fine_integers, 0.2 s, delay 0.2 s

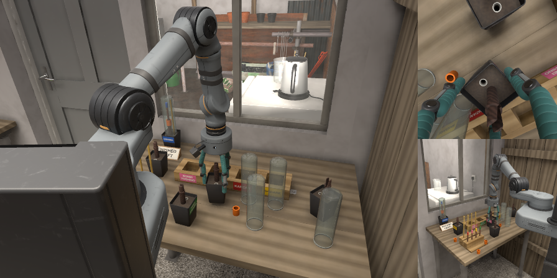R 493 -183 90, 0 0 -100, 9 100 0, 82. Base. Camera -339 -234 723, 87 8 -48, 6 -100 -5
49257,-18295,9013,1377,31343,-40,8184,0,0,0

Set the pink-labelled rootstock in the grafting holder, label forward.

53502,-15235,14048,-4333,31083,-20,7797,4,17,0
